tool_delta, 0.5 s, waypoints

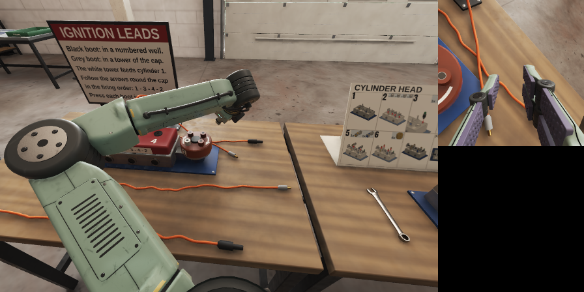R 15 348 566, -15 72 67, 73 -38 57, 31. Base. Camera 502, 0 65 76, 100 0 0

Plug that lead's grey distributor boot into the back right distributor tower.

R453495508525464493500 B500500500
